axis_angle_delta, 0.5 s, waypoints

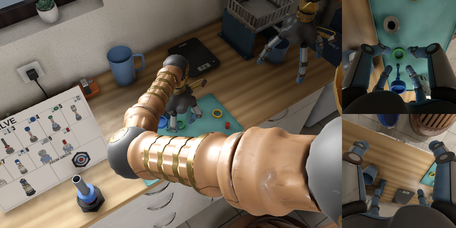R 424 -422 216, 0 0 -100, 64 77 0, 195, tips 0 -110 179, 109 0 179, 0 109 179, -109 0 179. L 623 -29 54, 0 -1 -100, -88 -47 1, 68, tips 0 44 178, 43 1 179, 0 -44 179, -43 0 178. Camera 131 458 1050, 43 -39 -81, -72 -69 -5

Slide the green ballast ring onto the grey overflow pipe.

right position: 0.0 0.0 0.0; thumb: 0.0 0.0 0.0
left position: 0.0 0.1 -1.3; gripper: 6.0; thumb: 0.0 -0.4 0.0; index: -0.4 -0.1 0.0; middle: 0.0 0.4 0.0; ring: 0.4 0.0 0.0
